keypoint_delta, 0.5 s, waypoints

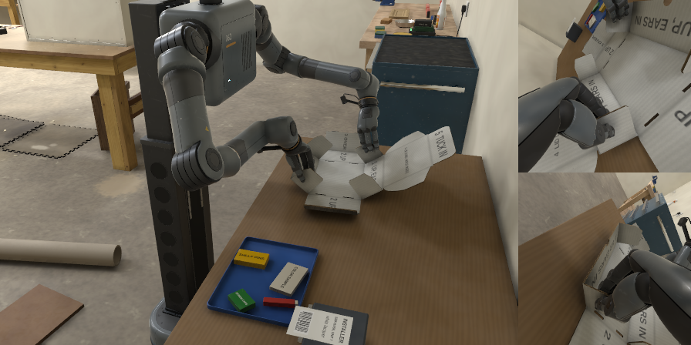R 124 679 1255, 30 95 -11, 26 3 96, 0, tips 17 37 123, 24 51 125, 6 51 123, -13 49 120. L 364 666 1431, 24 97 -7, 29 0 96, 0, tips 17 -37 123, 24 -51 125, 6 -51 124, -13 -49 121. Base. Camera 741, -1 47 88, 100 2 0

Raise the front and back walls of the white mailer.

R560494478419512529420511529t505532484i498479489m500495497r500497499 L440522520573466474573465474t505469484i498521490m500506497r501505498 B500500500
